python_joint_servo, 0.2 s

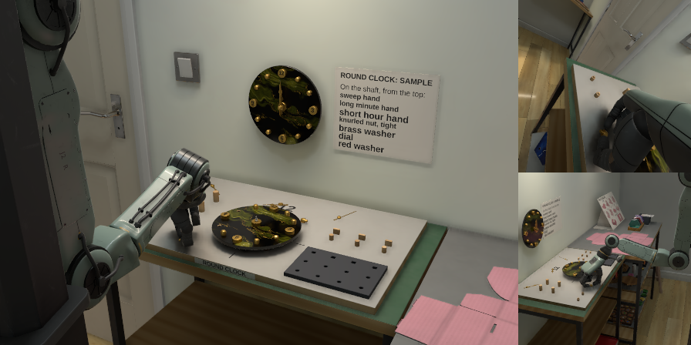R joints 13 -4 109 23 -75 -47, 523 -12 869, 5 -7 -100, 85 53 0, 8, tips 22 37 128, 24 75 131, 8 52 88, -13 48 79. Torso joints 741. Base. Camera -572 -467 1517, 90 22 -38, 23 -97 -2
arm.servo_j([0.224, -0.075, 1.907, 0.400, -1.308, -0.815])
arm.gripper.move(0.008)
arm.move_thumb(0.022, 0.037, 0.128)
arm.move_index(0.024, 0.075, 0.131)
arm.move_middle(0.008, 0.052, 0.088)
arm.move_ring(-0.013, 0.048, 0.079)
torso.move(0.741)
base.move(0.000, 0.000, 0.000)

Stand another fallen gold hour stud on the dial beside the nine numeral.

arm.servo_j([0.285, -0.016, 1.841, 0.506, -1.412, -0.802])
arm.gripper.move(0.007)
arm.move_index(0.024, 0.076, 0.131)
arm.move_middle(0.008, 0.052, 0.089)
arm.move_ring(-0.013, 0.048, 0.080)
